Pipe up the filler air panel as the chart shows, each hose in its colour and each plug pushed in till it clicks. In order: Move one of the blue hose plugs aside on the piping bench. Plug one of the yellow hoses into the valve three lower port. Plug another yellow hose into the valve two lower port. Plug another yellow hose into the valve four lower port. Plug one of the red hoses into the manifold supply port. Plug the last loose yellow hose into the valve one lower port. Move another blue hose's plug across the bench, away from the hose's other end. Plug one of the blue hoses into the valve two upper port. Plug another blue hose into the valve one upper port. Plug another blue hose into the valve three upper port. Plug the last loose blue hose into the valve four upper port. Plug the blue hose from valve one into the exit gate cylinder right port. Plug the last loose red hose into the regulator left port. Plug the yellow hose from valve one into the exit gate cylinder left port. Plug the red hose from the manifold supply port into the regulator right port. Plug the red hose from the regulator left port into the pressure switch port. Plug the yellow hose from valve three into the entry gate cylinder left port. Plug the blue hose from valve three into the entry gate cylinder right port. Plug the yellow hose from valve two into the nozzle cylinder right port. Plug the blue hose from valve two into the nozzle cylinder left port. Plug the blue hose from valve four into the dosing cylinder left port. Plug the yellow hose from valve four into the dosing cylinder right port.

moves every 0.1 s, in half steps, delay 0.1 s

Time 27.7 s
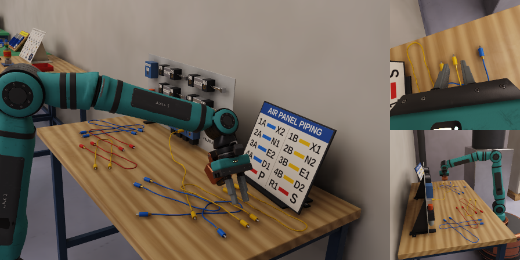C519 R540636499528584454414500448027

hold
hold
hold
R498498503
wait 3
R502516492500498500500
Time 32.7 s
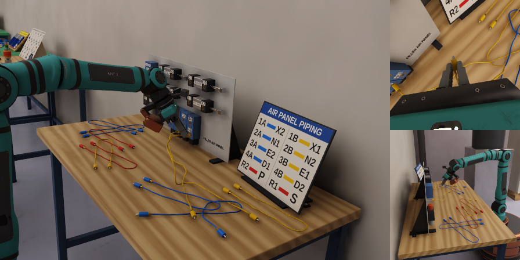C519 R496619593555584500501499400012

R446488611502466500500
R446490610502466500500
R446488610502466500500
R446488609502466500500
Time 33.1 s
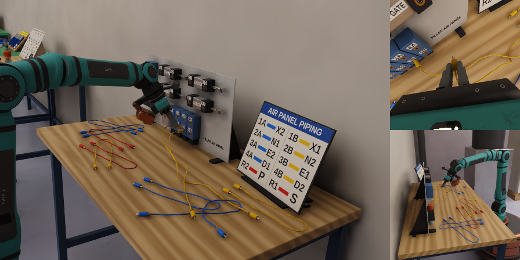C519 R486617613553584512523500403012

R445486609502466501500
R447490609500466500500
R451496603500468500500
R461510597502470501500
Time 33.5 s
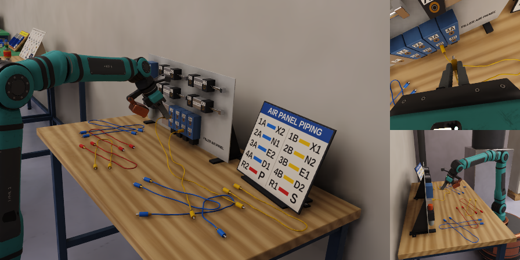C519 R476615634549584523543499410012

R481536578502478501500
R501566561502484501500
R518586542
R524588528
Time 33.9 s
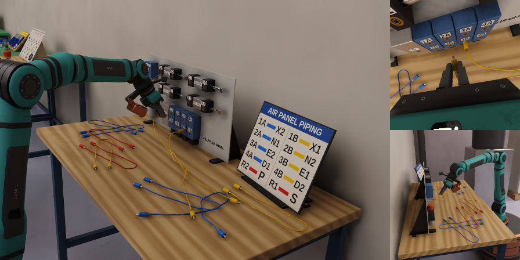C519 R472621649545584530556499417012

R525574517
R521554512
R513528506
hold
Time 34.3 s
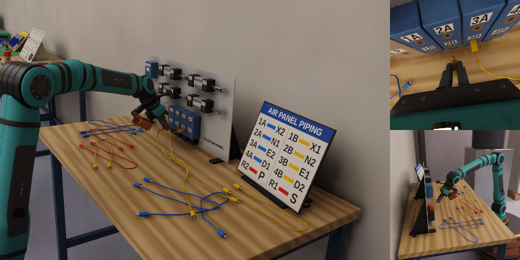C519 R476636654545584531557500418012

hold
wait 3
R500496497
R501496496
hold
